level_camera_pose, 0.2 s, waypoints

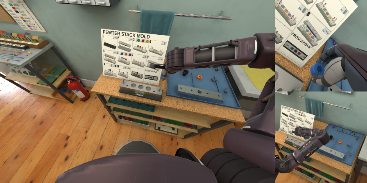R 146 373 364, 0 100 1, 28 -1 96, 25, tips 12 20 104, 20 58 105, 5 58 105, -8 36 47, -18 35 43. Base. Camera 509, 0 82 57, 100 0 0
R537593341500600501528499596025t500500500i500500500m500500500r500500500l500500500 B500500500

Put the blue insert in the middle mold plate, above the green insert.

R513596342500600501517499599010t501518495i499491498m500492497
